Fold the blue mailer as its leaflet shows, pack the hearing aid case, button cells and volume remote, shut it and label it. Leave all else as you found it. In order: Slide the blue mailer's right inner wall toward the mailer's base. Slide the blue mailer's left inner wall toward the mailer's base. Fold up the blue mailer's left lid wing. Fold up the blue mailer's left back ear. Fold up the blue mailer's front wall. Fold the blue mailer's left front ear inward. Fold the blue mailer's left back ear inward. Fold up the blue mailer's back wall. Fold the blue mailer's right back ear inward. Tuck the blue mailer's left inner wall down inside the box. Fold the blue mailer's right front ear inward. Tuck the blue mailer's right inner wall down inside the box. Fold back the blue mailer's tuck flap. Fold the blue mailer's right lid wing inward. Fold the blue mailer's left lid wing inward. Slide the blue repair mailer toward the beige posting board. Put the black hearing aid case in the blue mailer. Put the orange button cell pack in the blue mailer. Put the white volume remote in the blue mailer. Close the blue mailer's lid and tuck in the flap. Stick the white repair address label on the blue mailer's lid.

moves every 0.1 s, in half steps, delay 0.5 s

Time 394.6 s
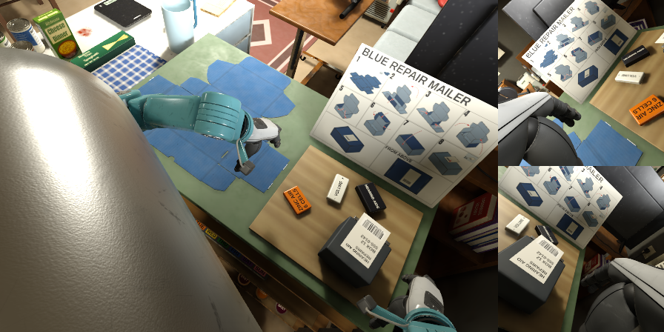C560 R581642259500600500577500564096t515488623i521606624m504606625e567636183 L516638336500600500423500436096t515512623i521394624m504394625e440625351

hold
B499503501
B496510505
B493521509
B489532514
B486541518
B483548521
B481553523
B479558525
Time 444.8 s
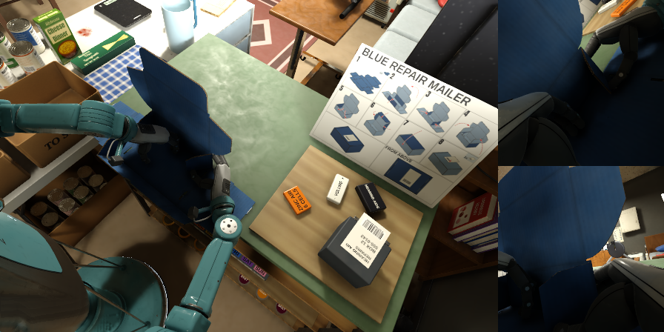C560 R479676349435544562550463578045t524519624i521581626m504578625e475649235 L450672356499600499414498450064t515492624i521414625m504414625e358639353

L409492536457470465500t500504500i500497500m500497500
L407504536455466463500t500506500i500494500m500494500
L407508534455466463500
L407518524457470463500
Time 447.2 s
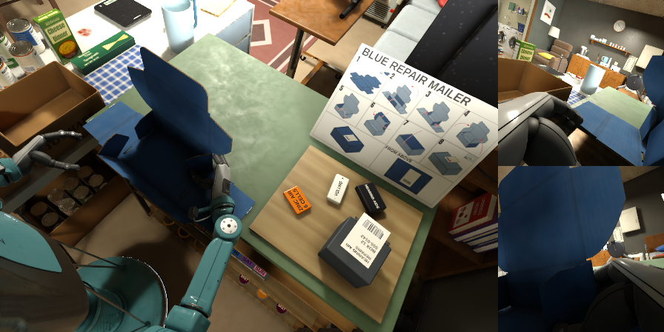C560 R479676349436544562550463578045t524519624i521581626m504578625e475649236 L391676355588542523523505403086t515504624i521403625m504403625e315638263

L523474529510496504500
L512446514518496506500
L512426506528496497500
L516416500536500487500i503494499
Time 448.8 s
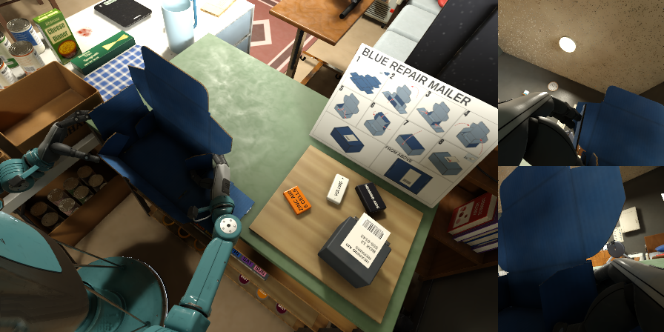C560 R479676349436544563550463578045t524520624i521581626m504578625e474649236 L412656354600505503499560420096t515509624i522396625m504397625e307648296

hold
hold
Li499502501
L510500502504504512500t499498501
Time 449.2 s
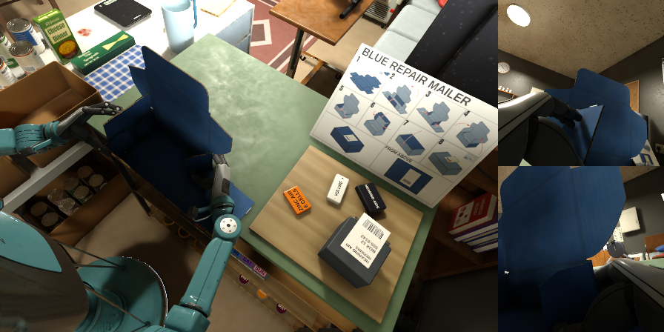C560 R479676349436544563550463578045t524520624i521581626m504578625e474649236 L423654359593524471462563432096t516510624i522397625m504397625e306644329

L524500505513514536500
L532504505519518556500
L532508503522512563500
L528516497520504566500i500498499
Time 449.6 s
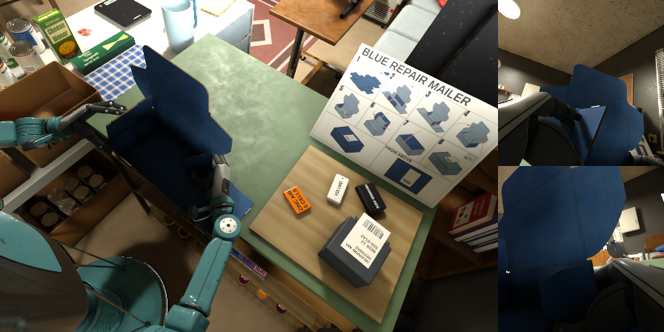C560 R479676349436544563550463578044t524520624i521581626m504578625e474649236 L423655359592527470460562433096t516510624i522397625m504397625e306641335

L524526495518498568500e552428589
L512532492520500568500i500497499e562446568
L494526486528512559500m499502501
L482516486535528545500i500499499m500505500
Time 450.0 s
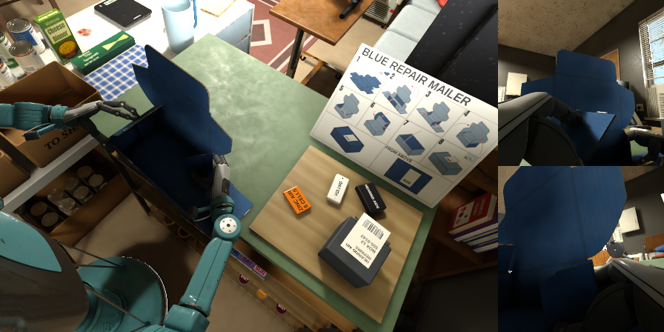C560 R479676349436544563551463578044t524520624i521582626m504578625e474649236 L428656360578553467438554443096t515509624i521400626m504396625e306633348

L476508493533546529500t500491502m500505501
L478504501526554517500t500479503i500508502m500509501
L486502506518548510500t501467502i500515502m500513501
L492502506512540506500t501476501i500511502m500512501
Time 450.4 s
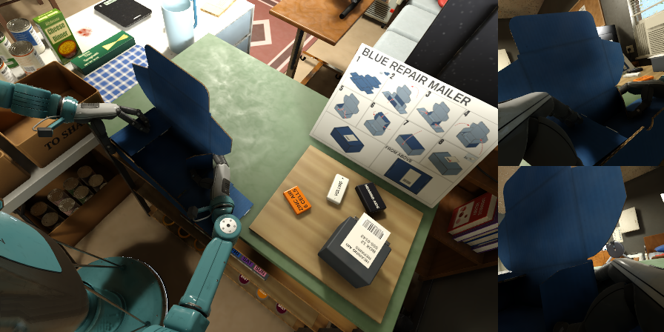C560 R479676349436544563551463578044t525520624i521582626m504578625e474649236 L430662359545587477419529450096t515509624i521401626m504395625e316618366

L498502504510532504500t501480498i500511501m500511501
L504500506508526502500t500482497i500509500
L506500504506524500500t499483496i500510499m500508500
L508498506506524500500t500484496i500509498m500507499
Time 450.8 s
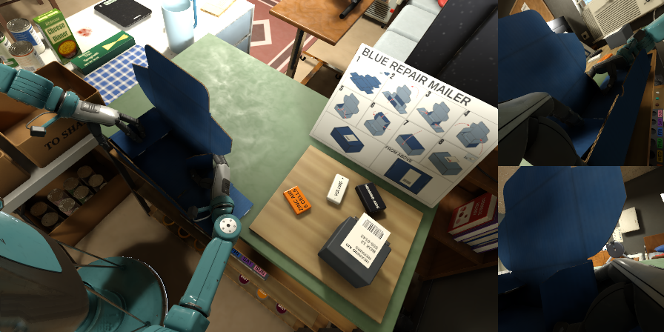C560 R479676349436544563551463578044t524520624i521582626m504578625e474649236 L425663358523597489404521484076t515494627i521408628m505397625e320607373

L508498506506524500500t501476491i500519494m500519497
L510498504508526498500t500487496i500509498m500509499
L510500504508526496500t500500501i500496502m500496501
L512500504506528494500t500496502i500497500m500497501
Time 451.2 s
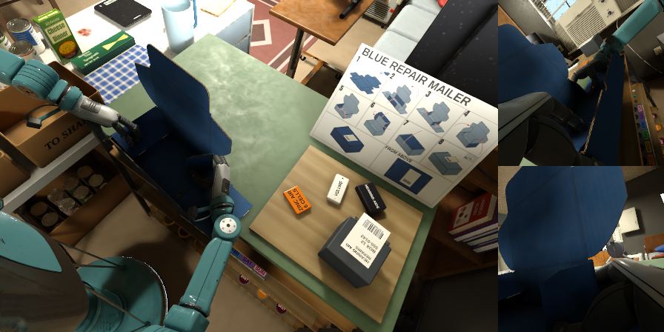C560 R479676349436544563551463578044t524521624i521582626m504578625e474649236 L423664359518598491402519507051t517480627i521419629m505409626e323599377

L512504504506530494500t499495502i500499500m500498501
L510506506506530492500t498490500i500505498m500505500
L510508506506528492500t497491499i500503499m500503500
L510510506506524494500t495488499i500505498m500503500
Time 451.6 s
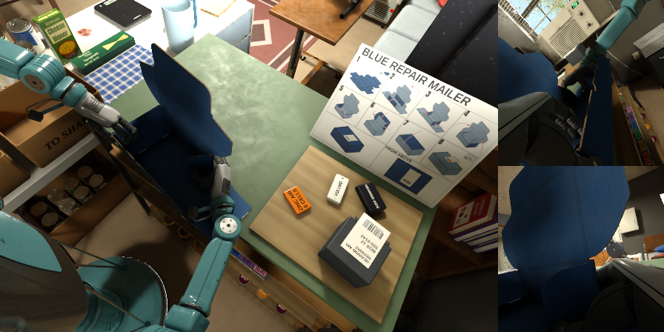C560 R479676349436544563551463578044t524521624i520582626m504578625e474649236 L423664360517598493405518526035t517476625i521430626m505421625e326595378

L508514506504516494500t494492498i500499500m500495500e512518498
L506516506502510496500t492485498i500505499m500501500e508512498
L504518504t491489498i500501501m500497500
L506520504500504498500t490485498i500505499m500503500
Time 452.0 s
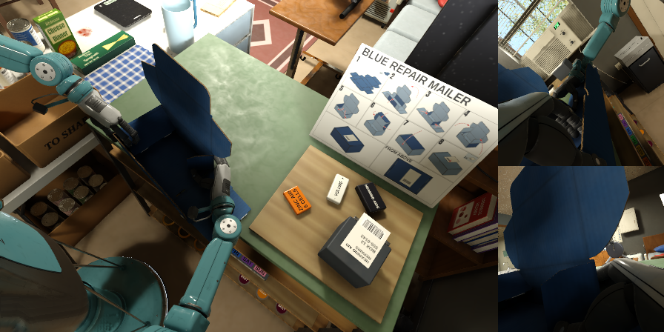C560 R480676349436544563551463577043t524522624i520583626m504578625e474649236 L424665361520598493413521545041t521479628i521427627m505419626e328597378

L506522504t489486498i500505500
L508526504506506506500t488483497i500508498m500505500
L514538500523514523500t487482496i501508498m500505500
L518542498531516531500t487479495i501511497m500508500
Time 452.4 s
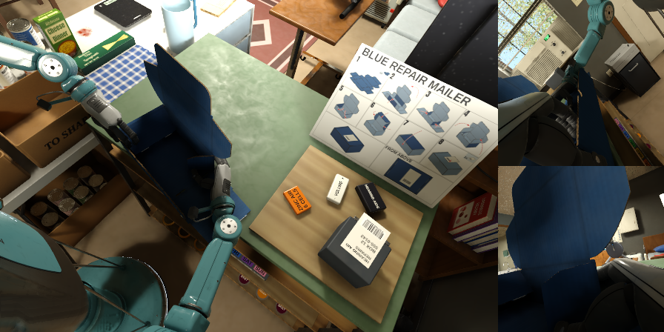C560 R480676349436544563551463577043t524522624i520583626m504578625e474649236 L424666361521597493419522554038t522475627i521427626m505419626e330600378

L514532500523512519500t484479495i501510498m500507500
L506522502t483475494i501511498m500509500
L502520502t482474493i501509498m500507500
L502520502t481472491i501513497m500509500
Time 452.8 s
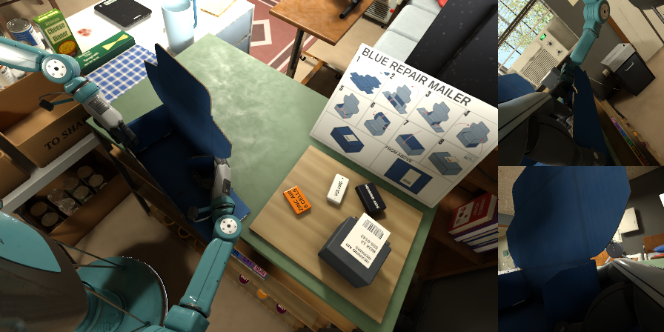C560 R480676349436544563551463577043t523522624i520583626m504578625e474649236 L424669362517598495420517557031t522471627i520429625m505422626e331601378

L502518502t480474490i501513496m500508499
L502518502504506498500t478475491i501516495m500512499
L500518504t477476490i501516494m500513498
Lt486476493i502503500m500508497
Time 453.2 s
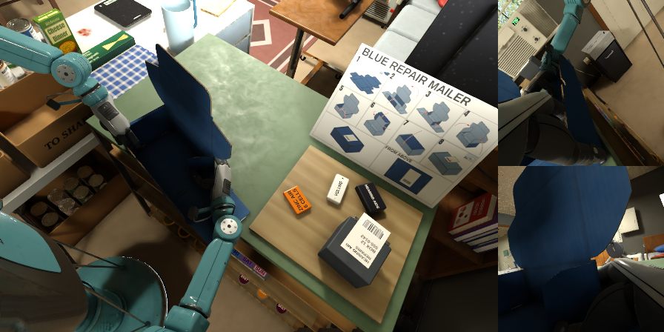C560 R480676348436544563551463578044t523522624i520583626m504578625e474648236 L424671363504600504421501561020t525468627i519435624m505431626e340596380

Lt493467487i502507498m500510494
L500516504t496457479i501514495m500514492
Li501516494
Lt493463481i501515495
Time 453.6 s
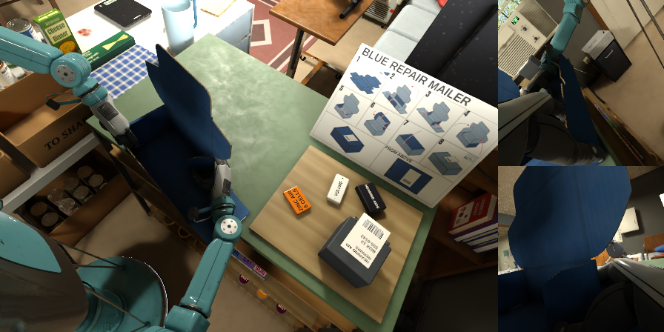C560 R480676348436544563551463578044t523522624i520583626m504578625e474649236 L424672363504600504421500561016t524467627i519438623m505435628e339596380

hold
Lt491466483
hold
hold
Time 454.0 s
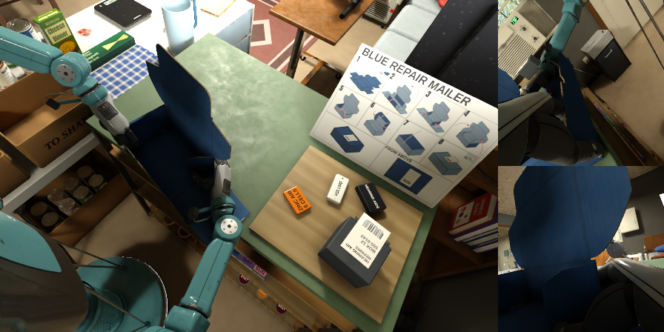C560 R480676348436544563551463578044t523521624i520583626m504578625e474648235 L424672364504600505421500562008t527461625i519439623m504437626e339597380

L500512490504498498500t490465483
L497512480504492498500e496492502
L495512472502490498500e496490502
L495512468502492498500t488469484i501511496m501512495
L497512468502492500500
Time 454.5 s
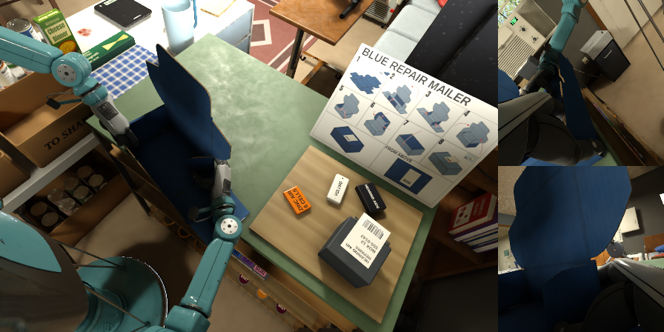C560 R480676348436544563551463578044t523521624i520583626m504578625e475648235 L424672364504600505421500562007t528461625i520440622m504438625e339597380

L497510466502492502500t487470484
L497510466504490502500
L497510468504492500500
L499510478502496500500t486470485
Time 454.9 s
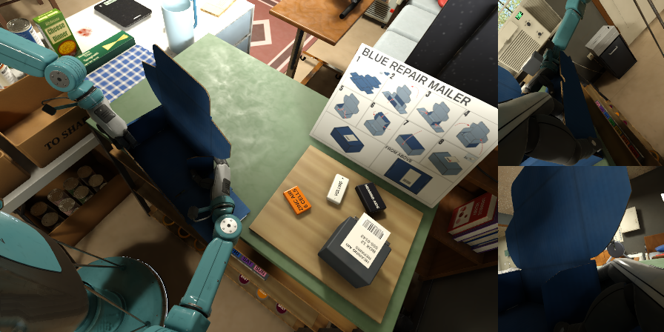C560 R479676349436544563550463578044t524521624i521582626m504578625e475649235 L423672361505600506417501556003t529457624i520441622m504439625e338595380

L504510486
hold
hold
L502510492t485472487i501510497m500511496
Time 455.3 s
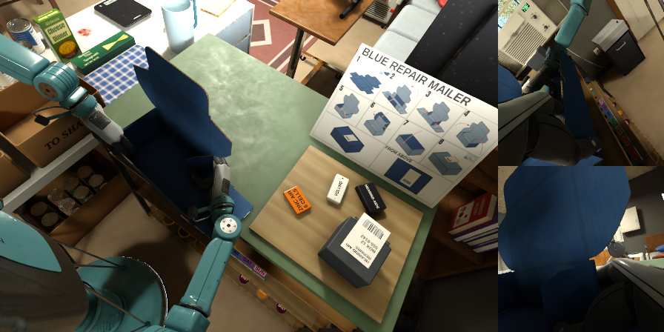C560 R479676349436544562550463578044t524520624i521581626m504578625e475649236 L421672356504600506412501548002t529457623i520441622m505439625e336594380

L500510494t491479492i501507498m500508497e510496502
L498510496t495493498i500502499m500503499e508496502
L496510498t500500499i500501500m501500500
L494508498t499501500i500499500m500499500
L492508500t499499500i501501500m500501500
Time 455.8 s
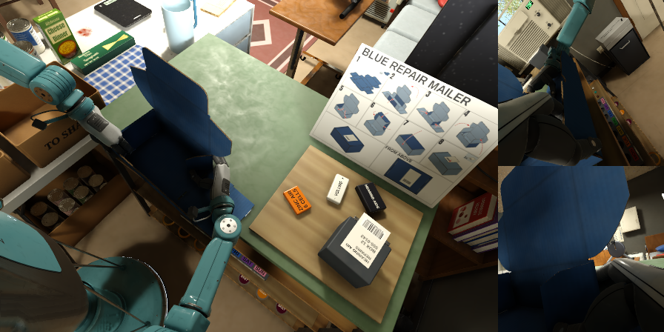C560 R479676349435544562550463578044t524520624i521580626m504578625e475649236 L421672355505600506411502545002t528457624i520441622m505439625e335594380

L490508502t498500500i501500500m500500499
L490508504t498503500i501498500m500498499
L490508504t493515500i501489501m500492499
L490506504t490522501i502484502m500491500
